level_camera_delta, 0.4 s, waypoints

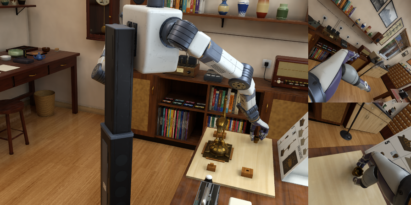R 619 740 1571, 0 100 1, 93 0 37, 41, tips 15 19 124, 24 74 126, 6 75 126, -10 40 66, -22 39 60. L -9 249 1954, 97 14 -19, -20 4 -98, 96, tips 15 12 123, 21 -106 124, 4 -106 125, -13 -107 122, -28 -104 102. Base. Camera 782, 2 34 94, 100 -6 0

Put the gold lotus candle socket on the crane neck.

R500500500500500500487t500506500i500491500m500493500r500500500l500500500
